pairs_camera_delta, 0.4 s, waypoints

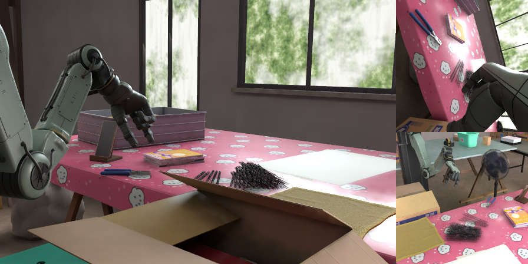R -156 19 1207, 44 90 -6, 36 -12 92, 49, tips 20 9 149, 20 102 150, 8 52 89, -13 49 79. Camera 363, 2 -99 -14

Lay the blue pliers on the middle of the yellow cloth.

position x=-59 y=+4 z=+140 rotation rx=-3.8 ry=-13.9 rz=-21.3 grip=+2 thumb thumb_x=+0 thumb_y=-2 thumb_z=+0 index index_x=+0 index_y=+3 index_z=+0 middle middle_x=+0 middle_y=+0 middle_z=+1 ring ring_x=+0 ring_y=-1 ring_z=+1
